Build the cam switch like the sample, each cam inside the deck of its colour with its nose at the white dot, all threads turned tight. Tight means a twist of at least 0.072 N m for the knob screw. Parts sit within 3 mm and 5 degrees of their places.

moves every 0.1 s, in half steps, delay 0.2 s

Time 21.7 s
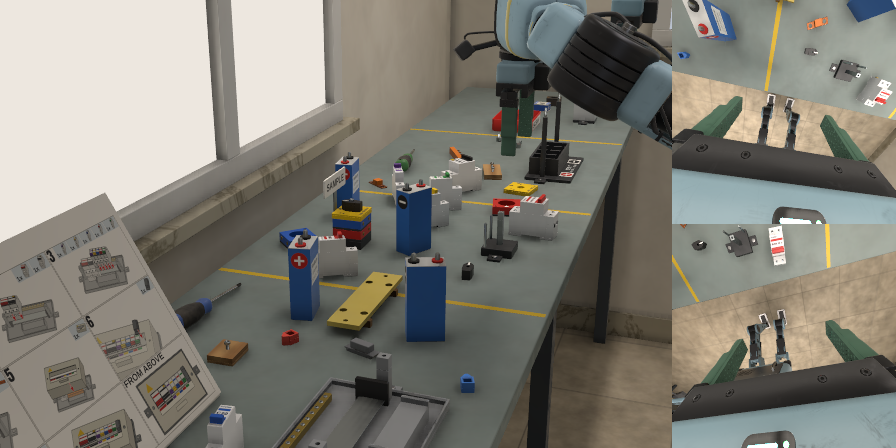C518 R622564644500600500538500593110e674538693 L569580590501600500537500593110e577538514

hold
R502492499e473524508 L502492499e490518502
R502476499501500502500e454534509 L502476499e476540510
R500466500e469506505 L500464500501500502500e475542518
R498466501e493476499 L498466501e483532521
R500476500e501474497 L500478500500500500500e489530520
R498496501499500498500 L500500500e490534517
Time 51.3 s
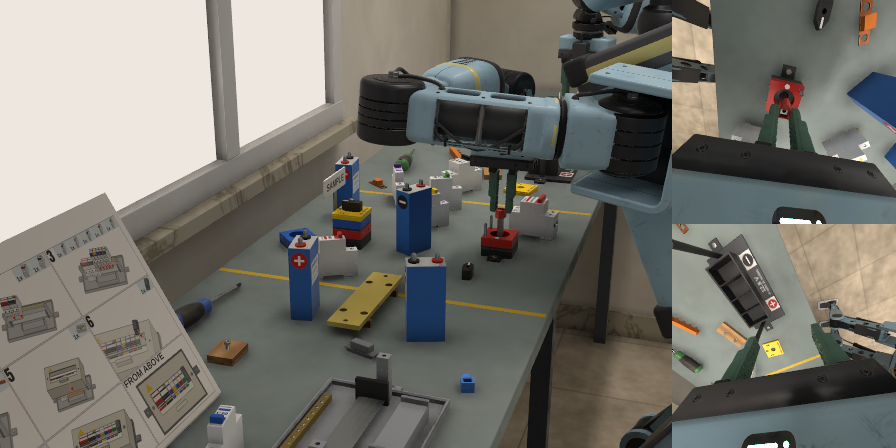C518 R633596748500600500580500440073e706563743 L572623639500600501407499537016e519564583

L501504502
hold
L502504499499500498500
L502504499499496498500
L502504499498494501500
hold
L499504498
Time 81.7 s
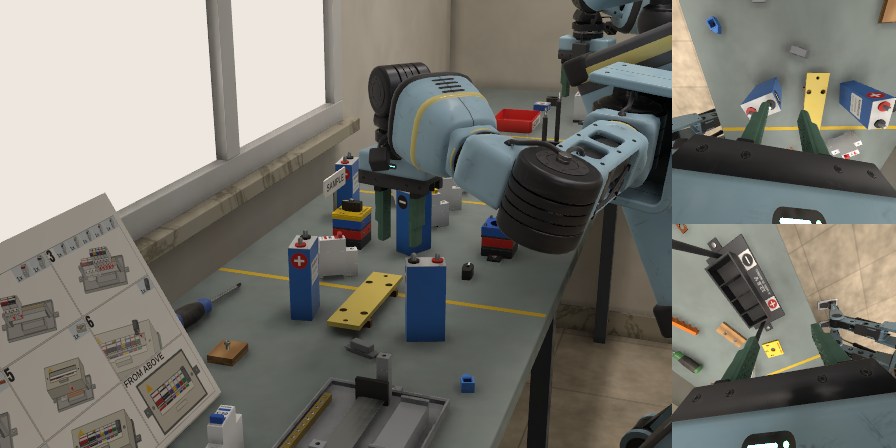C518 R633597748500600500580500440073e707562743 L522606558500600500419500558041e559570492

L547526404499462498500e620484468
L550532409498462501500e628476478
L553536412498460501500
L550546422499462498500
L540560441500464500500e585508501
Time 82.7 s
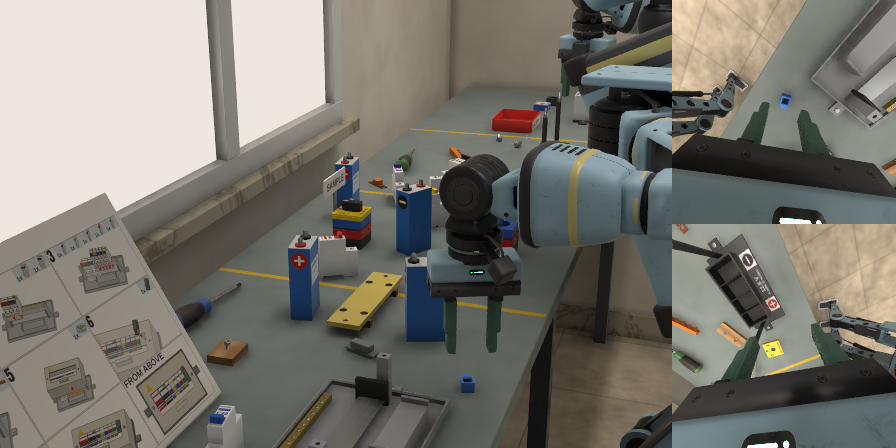C518 R633596748500600500580500440073e707562743 L542630517500600500400500496041e611569482

hold
L500502500
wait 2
L498502501
L497504502500504500500
L497506502500506500500
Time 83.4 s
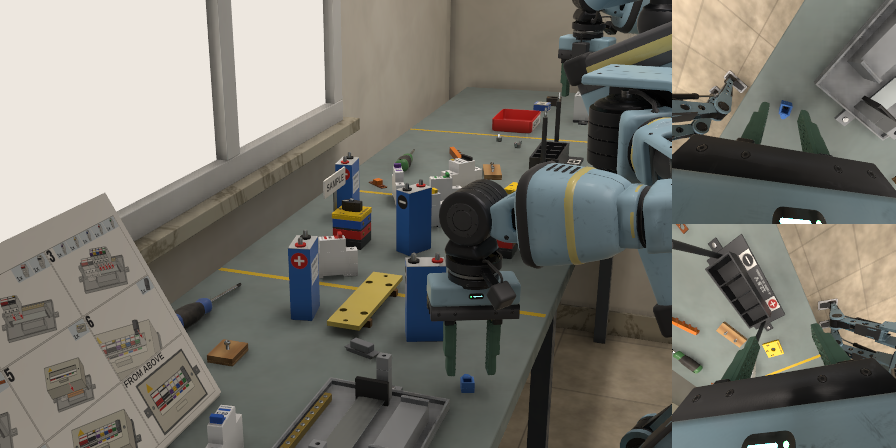C518 R633596748500600500580500440073e707562743 L542636517500600500400500496041e610570482

L497508502500506500500
L497510502500504500500
L498510501
L500508500500502500500
L500508500
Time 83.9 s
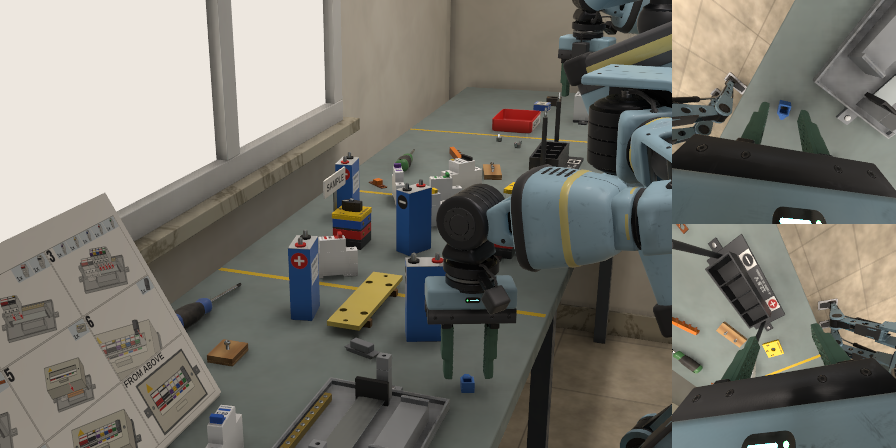C518 R633596748500600500580500440073e707562743 L541638517500600500400500500041e609570481

L499508498
L499506498
hold
hold
L500500500500500500460
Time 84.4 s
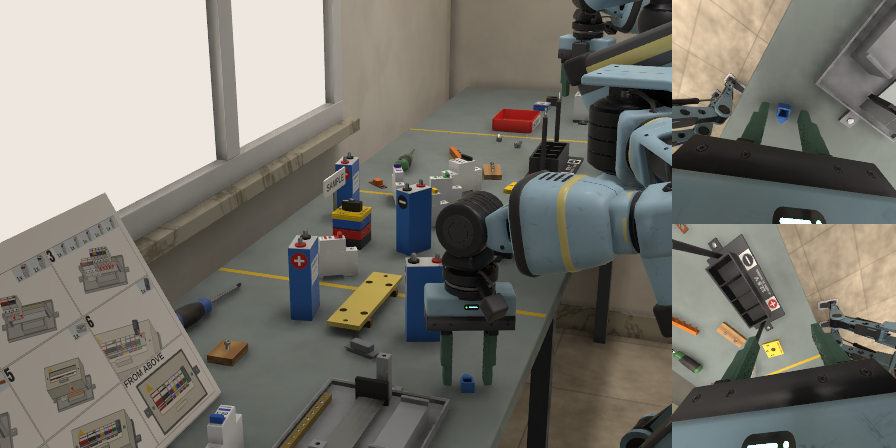C518 R633596748500600500580500440073e707562743 L541640517500600500400500501041e608570481

hold
hold
hold
hold
hold
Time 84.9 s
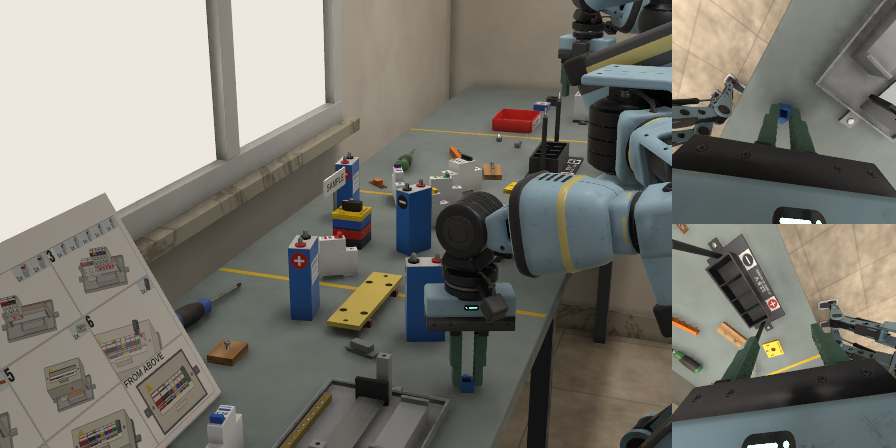C518 R633596748500600500580500440073e707562743 L541640517500600500400500501016e608570481

L501468502e504500502
L501432502e511494501
L500404503500502500500e508486501
L493394508500506500500e494482499
L478404530500508500500e458484498
L459420555499508498500e418488496
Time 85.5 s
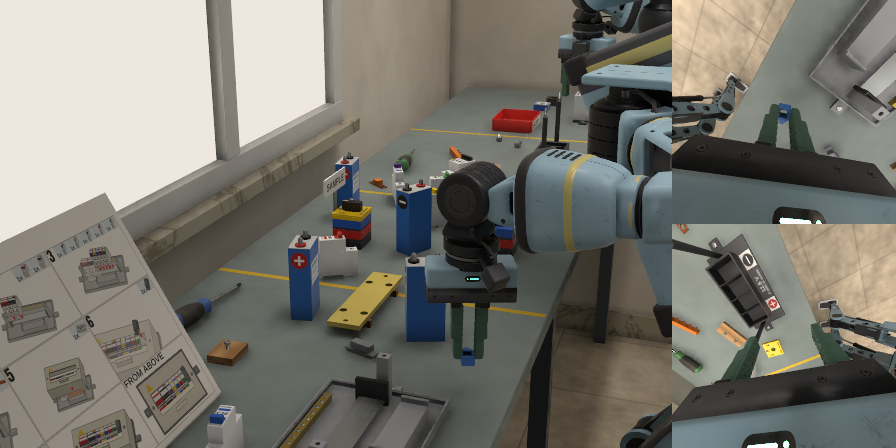C518 R633596748500600500580500440073e707562743 L541628518500600500400500502016e610569482

L448442577499508498500e389490501
L443456589500508500500e378492510
L443466596500508500500e372496519
L449472599502508499500e372500532
L454482603501506502500e378502543
